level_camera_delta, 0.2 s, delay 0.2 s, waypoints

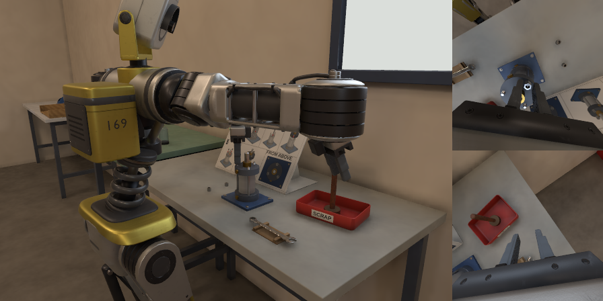R 277 274 774, 39 91 11, 27 0 -96, 32. L 32 327 1079, 0 100 0, 0 0 100, 20. Base. Camera 473, 0 26 96, 100 2 0

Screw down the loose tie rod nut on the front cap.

R500500500 L500493500500430500500 B500500500
